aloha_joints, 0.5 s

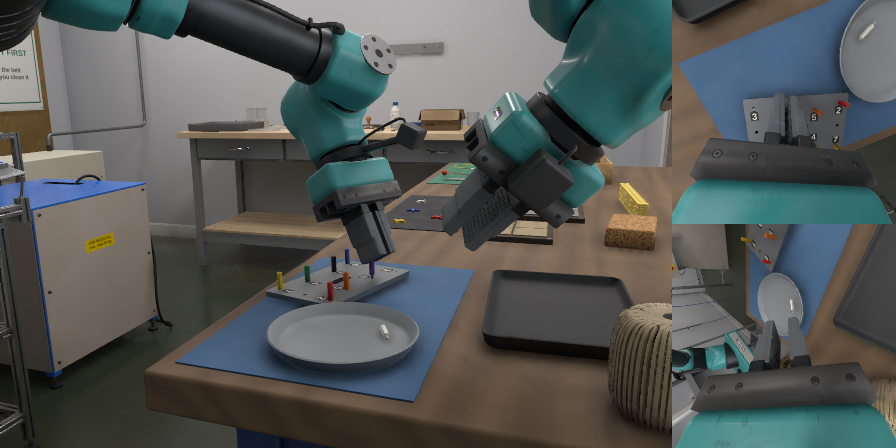R joints -4 48 72 25 68 136, 703 -133 113, -13 67 -73, 57 -55 -61, 14. L joints -13 67 48 11 70 -93, 788 20 46, -12 -49 -86, -97 23 0, 4. Camera 249 -349 224, 77 60 -22, 62 -79 -2
[-0.225, 1.170, 0.829, 0.198, 1.228, -1.628, 0.05, -0.069, 0.844, 1.249, 0.436, 1.190, 2.381, 0.15]

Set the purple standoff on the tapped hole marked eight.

[-0.225, 1.175, 0.829, 0.190, 1.226, -1.623, 0.15, -0.070, 0.844, 1.250, 0.436, 1.190, 2.381, 0.15]
